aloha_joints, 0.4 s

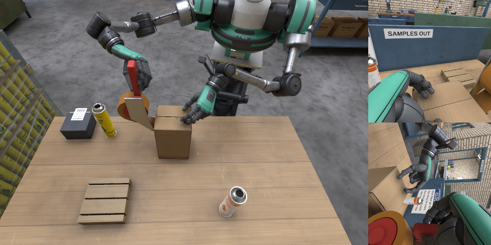R joints 68 59 -37 76 118 -79 -105, 585 -314 372, 64 26 -72, -25 96 13, 16, tips 10 29 124, 22 59 123, 4 62 125, -13 63 123, -27 65 110. L joints 54 6 -57 96 11 -70 94, 551 -159 251, 23 -64 -73, -96 -25 -7, 45, tips 15 -16 124, 23 -77 126, 6 -76 125, -10 -40 66, -22 -39 59. Torso joints 277. Base. Camera 1002 -56 784, -60 -14 -78, -27 96 3
[0.950, 0.105, -0.998, 1.668, 0.185, -1.222, 1.646, 0.47, 0.015, -0.016, 0.124, 0.023, -0.077, 0.126, 0.006, -0.076, 0.125, -0.010, -0.040, 0.066, -0.022, -0.039, 0.059, 1.194, 1.033, -0.638, 1.320, 2.051, -1.382, -1.838, 0.17, 0.010, 0.029, 0.124, 0.022, 0.059, 0.123, 0.004, 0.062, 0.125, -0.013, 0.063, 0.123, -0.027, 0.065, 0.110, 0.277, 0.000, 0.000, 0.000]

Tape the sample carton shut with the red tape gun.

[0.944, 0.103, -1.002, 1.649, 0.195, -1.218, 1.643, 0.54, 0.011, -0.012, 0.125, 0.023, -0.077, 0.126, 0.004, -0.082, 0.127, -0.010, -0.041, 0.065, -0.021, -0.039, 0.059, 1.194, 1.028, -0.636, 1.316, 2.059, -1.382, -1.839, 0.01, 0.016, 0.062, 0.111, 0.021, 0.050, 0.120, 0.004, 0.055, 0.122, -0.013, 0.057, 0.121, -0.028, 0.059, 0.109, 0.276, 0.000, 0.000, 0.000]
